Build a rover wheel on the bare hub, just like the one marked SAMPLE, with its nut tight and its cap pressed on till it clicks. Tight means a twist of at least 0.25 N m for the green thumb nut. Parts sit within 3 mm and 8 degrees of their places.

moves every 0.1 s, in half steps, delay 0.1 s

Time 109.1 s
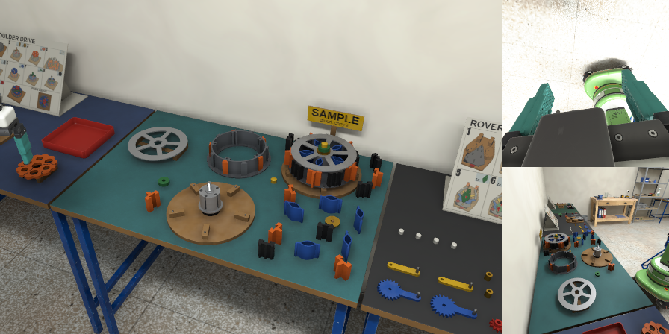C537 R358657464500600500600500496094e306619403

hold
R500506500
R500520500e500520500
R500534500e500536500
R501542498e500544500
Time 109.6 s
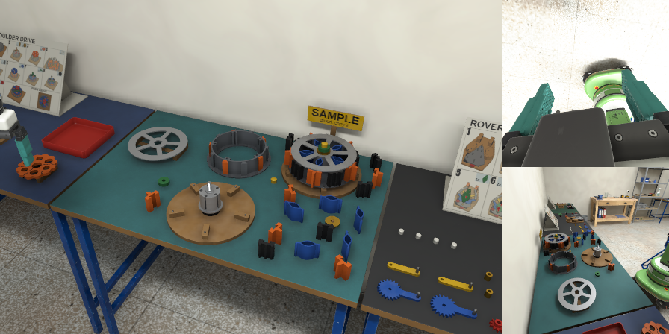C537 R358662464500600500600500496094e306623403

R500538500e500540500
R500530500e500530500
Re501512503
hold
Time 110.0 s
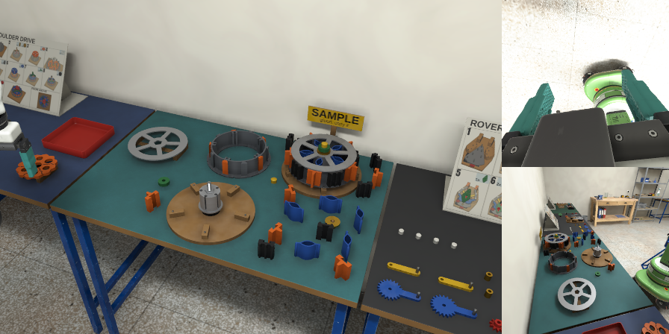C537 R358668464500600500600500496094e306629403

hold
hold
hold
hold
B502498499
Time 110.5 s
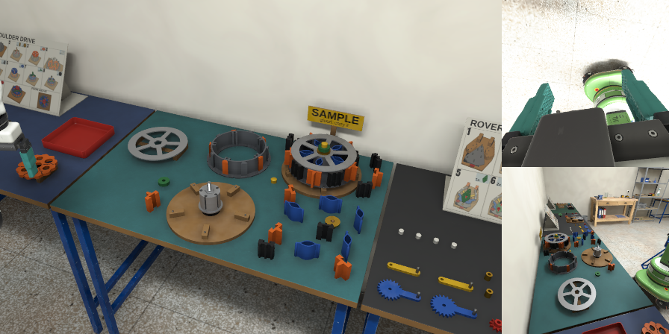C537 R358668464500600500600500496094e306629403

B506495497
B509493496
B512490495
B515487493
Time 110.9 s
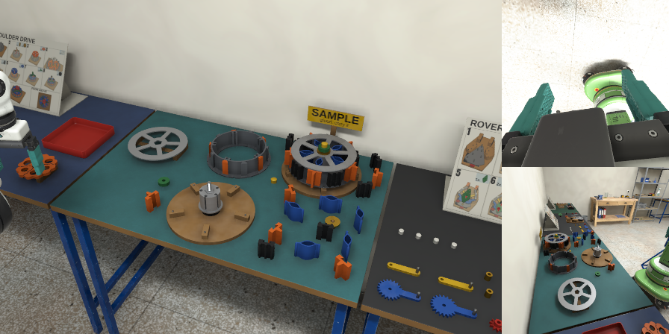C537 R363668468500600500600500494094e311629407

B518485491
B522482489
B525479488
B527477487
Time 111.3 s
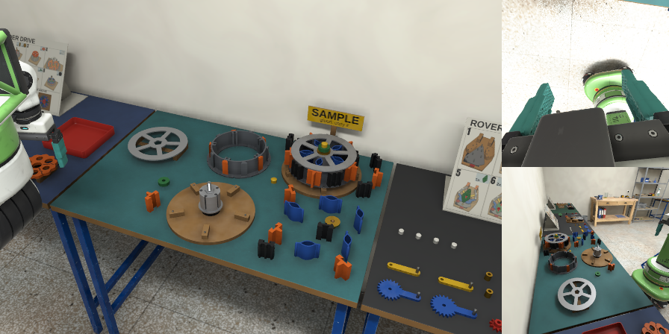C537 R377668478500600500600500491094e323629418

B529475486
B532473485
B534471484
B535470483
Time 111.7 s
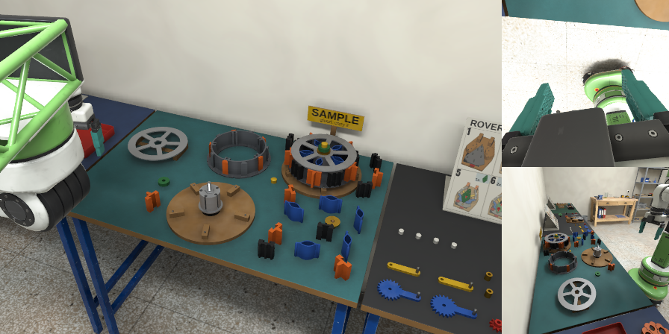C537 R395668489500600500599500487094e336629430

B537468482
B539467482
B540466481
B540466480
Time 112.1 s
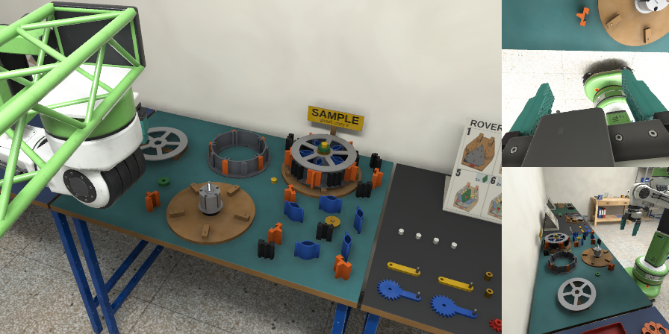C537 R425668506500600500598500481094e365629453

B540466481
B541465481
B541465480
B541465480
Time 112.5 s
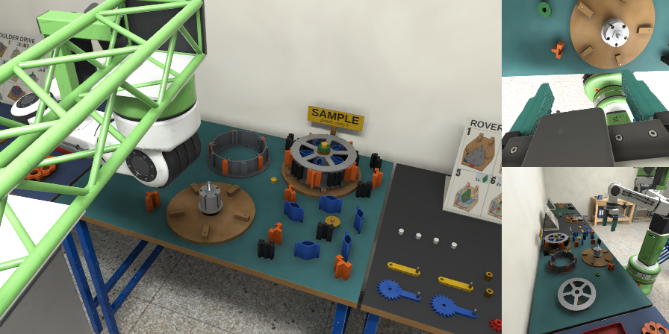C537 R455668520500600500597500475094e392629471

B540466481
B539467482
B537468482
B536469482
